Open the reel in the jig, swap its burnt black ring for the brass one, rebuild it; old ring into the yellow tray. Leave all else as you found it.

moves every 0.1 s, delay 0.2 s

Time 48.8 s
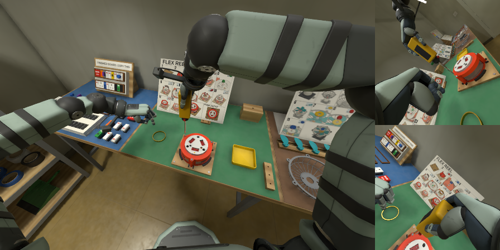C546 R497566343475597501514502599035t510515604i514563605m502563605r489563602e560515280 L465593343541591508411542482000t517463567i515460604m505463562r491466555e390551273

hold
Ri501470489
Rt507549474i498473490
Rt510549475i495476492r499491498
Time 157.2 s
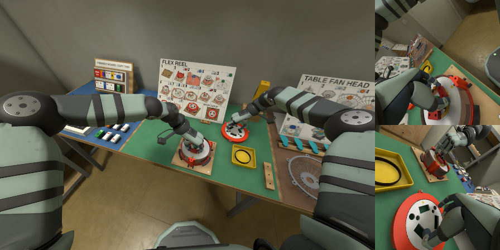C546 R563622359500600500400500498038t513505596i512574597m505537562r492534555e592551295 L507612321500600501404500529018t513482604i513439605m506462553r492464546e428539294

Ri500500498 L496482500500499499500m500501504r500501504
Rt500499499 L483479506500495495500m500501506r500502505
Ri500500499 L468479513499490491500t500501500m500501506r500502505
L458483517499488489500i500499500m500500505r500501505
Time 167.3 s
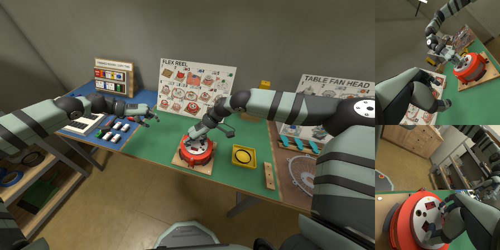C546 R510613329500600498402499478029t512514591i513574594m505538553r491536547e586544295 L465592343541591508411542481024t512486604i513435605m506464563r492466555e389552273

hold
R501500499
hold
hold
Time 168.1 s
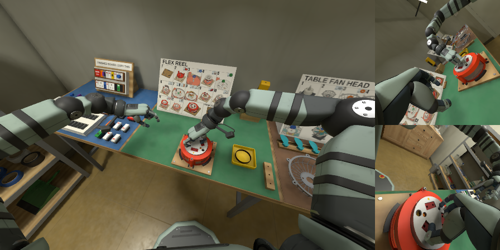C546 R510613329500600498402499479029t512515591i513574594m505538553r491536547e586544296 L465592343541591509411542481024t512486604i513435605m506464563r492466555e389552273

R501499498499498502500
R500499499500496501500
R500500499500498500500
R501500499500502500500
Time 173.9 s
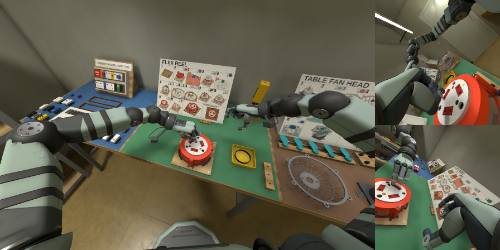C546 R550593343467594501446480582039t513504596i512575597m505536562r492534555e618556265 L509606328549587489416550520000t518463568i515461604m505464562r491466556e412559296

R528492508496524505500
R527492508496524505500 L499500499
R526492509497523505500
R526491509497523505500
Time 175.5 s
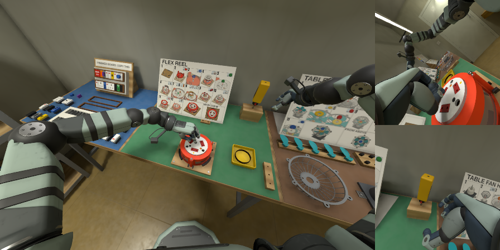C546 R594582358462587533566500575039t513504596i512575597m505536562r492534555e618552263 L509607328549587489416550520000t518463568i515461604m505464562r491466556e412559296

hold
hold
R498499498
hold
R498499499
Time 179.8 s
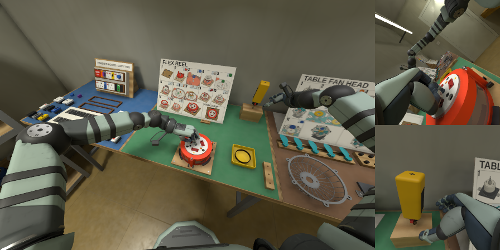C546 R605595380456577546572500569066t513500604i518579605m503579605r490579602e616557272 L509611329550586489416551520000t518463568i514459605m505464562r491466556e413562298

R490513517501487501500 L501509499
R489512517501487501500 Li500499500
R489512516501488501500
R489511514501489501500
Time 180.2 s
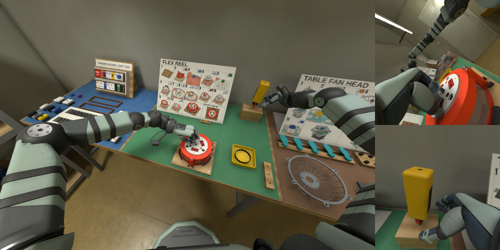C546 R602599385449576541563500578066t513500604i518579605m503579605r490579602e614558276 L509611329550586489416551520000t518463568i515460605m505464562r491466556e413562298

R491507506501492501500
R494502497
R496500492 Li499499500
R497500492
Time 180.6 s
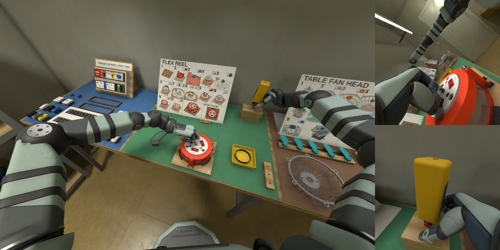C546 R597603390442574533549500587066t513500604i518579605m503579605r490579602e610560282 L509611329550586489416551520000t518463568i515460605m505464562r491466556e413562297

R496500492 Li499498500
R496500493
R497500495i500495501 Li499497500
R499499499 Li499497500
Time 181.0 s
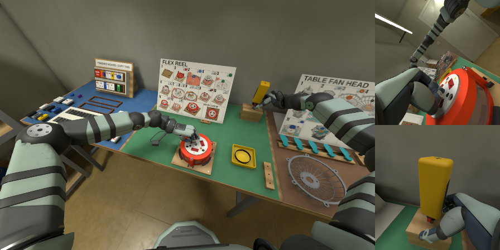C546 R596604387442574533549500587068t513500604i518582605m503579605r490579602e612561279 L509611329550586489416551520000t518463568i514460604m505464562r491466556e413562298

R502499504 Li499496500
R504497508i500498500
R507491504498503498500 Li499496500
R509485498497506495500i500501500 Li499495500
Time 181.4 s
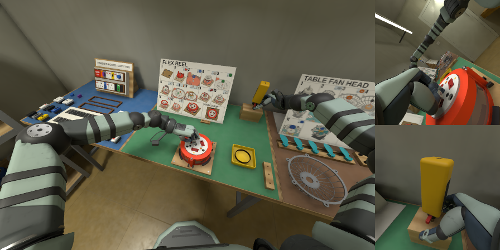C546 R595603387442574533549500587066t513500604i518578606m503579605r490579602e612560279 L509611329550586489416551520000t518463568i514459605m505464562r491466556e413562298

R510481493496508494500
R509480490495508493500 Li499495501
R507484491496506494500
R504490494498504496500 Li499495501
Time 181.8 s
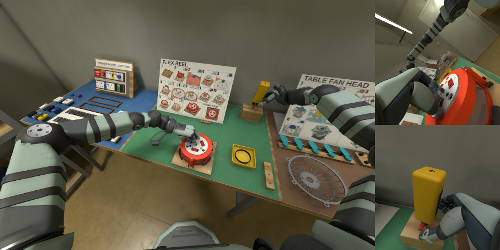C546 R600598387448579534556500583066t513500604i518578605m503579605r490579602e611556279 L509611329550586489416551520000t518463568i514459605m505464562r491466556e413562298

R502496498
R501498499 Li499495501
hold
hold
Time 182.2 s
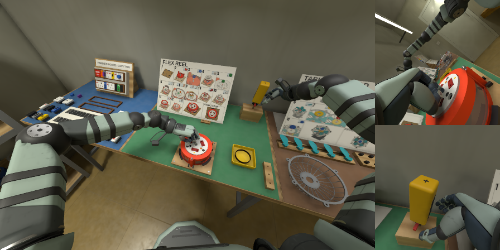C546 R602593384456583534561500579066t513500604i518579606m503579605r490579602e610552279 L509611329550586489416551520000t518463568i514458605m505464562r491466556e413562298

hold
R494495505496494494500t500501500i500499500m500498500r500499500e487495514 Li499494501
R488490510493488488500t500504500m500499500r500497500 Li499494501
R484487512492486485500t500515500i500493500m500496500 Li499494501
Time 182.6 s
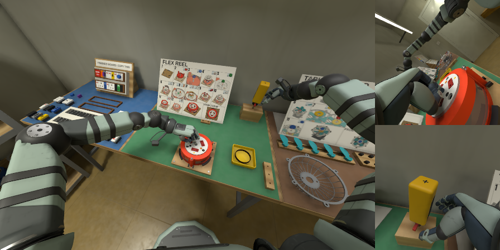C546 R602593384456584533560500580066t513500604i518579606m503579605r490579602e610552278 L509611329550586489416551520000t518463568i514458605m505464562r491466556e413562298

R485487511492486485500t500502500i500498500m500497500 Li499494501
R486488510493486486500t500502500i500499500m500498500r500498500
R488490508494488487500t500507499i500495500m500496500r500494500
R492493505496492491500t500511499i500493500m500496500r500493500
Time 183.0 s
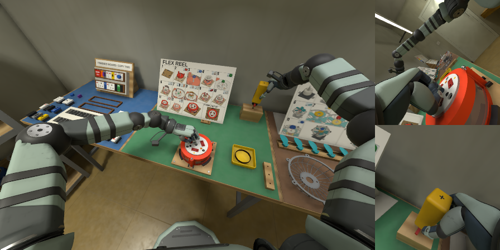C546 R596588389470594514542499591055t513508605i518575606m504575605r490576602e597546289 L509611329550586489416551520000t518463568i514457605m505464562r491466556e413562298

R496496502498496496500t500511499i500493500m500496500r500494500
Rt500511499i500493500m500494500r500494500 Li499495500
Rt501510498i500492499m500493499r500494500 Li499495500
R501500499500500500500t501511498i500491499m500494499r500495500 Li499495500
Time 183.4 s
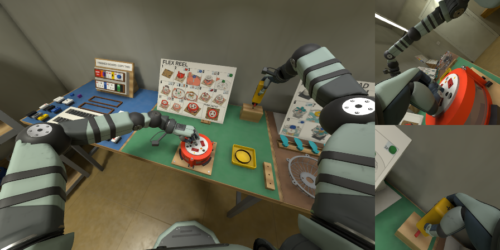C546 R594585391480598507532500595042t513516604i518569606m504571605r490569602e585543296 L509611329550586489416551520000t518463568i514457605m505464562r491466556e413562297

Rt501513497i500489498m500494499r500496500 Li499495500
Rt501515497i500489498r500498500
Rt501517496i499488498r500498499
Rt501519496m500495500r500498499 Li499495500
Rt502520495i500488498m500495499 Li499495500
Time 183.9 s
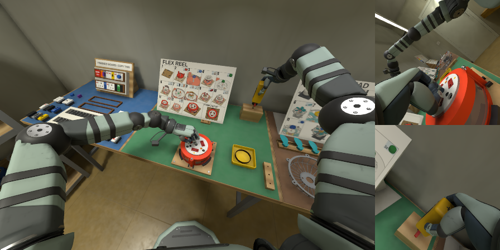C546 R594585391480598506532500595038t513516604i517567605m503566605r490564602e584543297 L509611329550586489416551520000t518463568i514457605m505464562r491466556e413562297

Li499495500
Rt502522494i500486498m500494499 Li499495500
Li499495500
Rt502524493i499485498m500493499 Li499495500
Li499495500
R501500499t502526492i500483497r500497500 Li499495500
Li499495500
Rt502527491i500482497m500492498 Li499495500
Rt502528491m500491498r500496499 Li499495500
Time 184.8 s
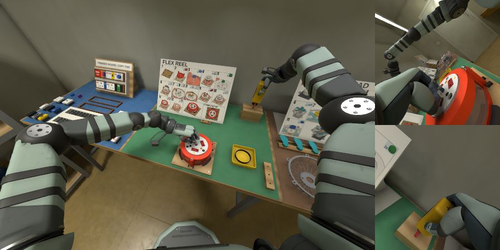C546 R594585391480598507532500595037t513517604i517567605m503566605r490564602e584543296 L509611329550586489416551520000t518463568i514457605m505464562r491466556e413562297

Rt502529490i499481496 Li499495500
R501496499t502530489i499480496 Li499495500
R500489499t503532489 Li499495500
R500478499t503532488i500479496m501490498 Li499495500
R501468499500500500500t503533487i500478495m501490497 Li499495500
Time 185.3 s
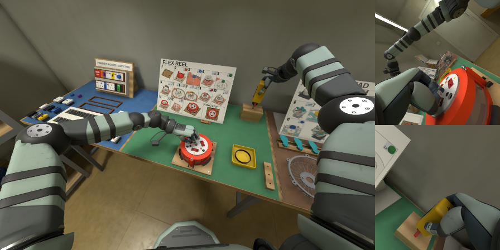C546 R594584391480598506532500595036t513517604i517567605m503566605r489564602e584543297 L509611329550586489416551520000t518463568i514458605m505464562r491466556e413562297

R501460499t503534486r501496499
R499458498
R493464491t503536485i500477494m500489497 Li499495500
R484475480501498500500e494480490 Li499496500
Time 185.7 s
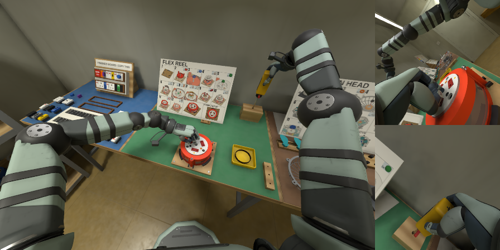C546 R594570391480598507532500595036t513518604i517567605m503566605r490564602e574542300 L509611329550586489416551520000t518463568i514457605m505464562r491466556e413562297

R477486474501497501500t503537484i500475494m501488497r500495499e505476484
R477495473499496500500t503538483e523478477
R480498475498496499500e533485474
R480497475499496500500 Li499496500
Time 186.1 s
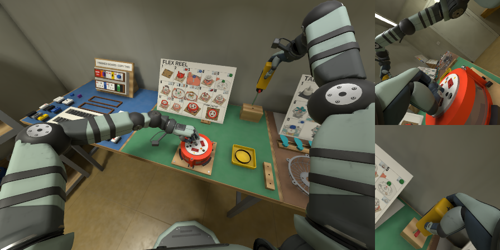C546 R587560384479597507529500596036t513518604i518567605m504565605r490564602e572535297 L509611329550586489416551520000t518463568i514457605m505464562r491466556e413562297

R475496471500496500500 Li499496500
R469496466501495500500e529492471
R466497464501495500500e521488470 Li499495500
R466499464499495501500e513490475
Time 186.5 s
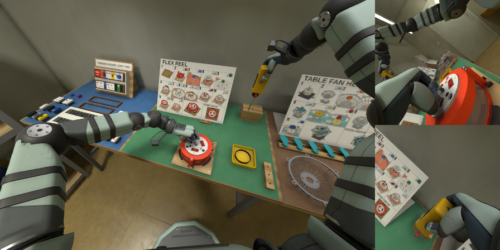C546 R576559372479598505523500597036t513518604i518567605m504566605r490564602e587529285 L509611329550586489416551520000t518463568i514458605m505464562r491466556e413562297

R467499464499495501500
R467499465500494500500
R468498465500494500500
R469498465499495501500
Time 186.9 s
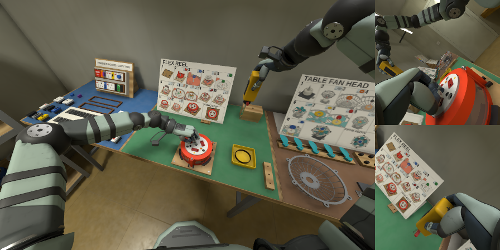C546 R561559357478597504516500599036t513518604i518567605m504566605r490564602e595526273 L509611329550586489416551520000t518463568i514457605m505464562r491466556e413562298

R467498465499495501500
R467497465500495500500
R467497465500495500500
R468498465500495501500
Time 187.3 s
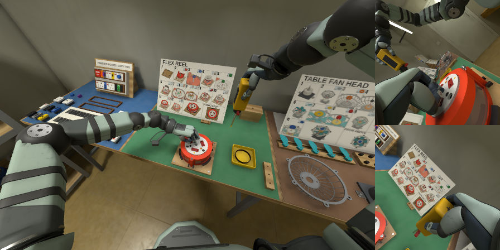C546 R546558342477597502508500600036t513518604i518567605m504566605r490564602e597524268 L509611329550586489416551520000t518463568i514457605m505464562r491466556e413562298

R468498465500495501500
R467498465500495500500
R464499467500495500500
R459500469499495501500e482488503
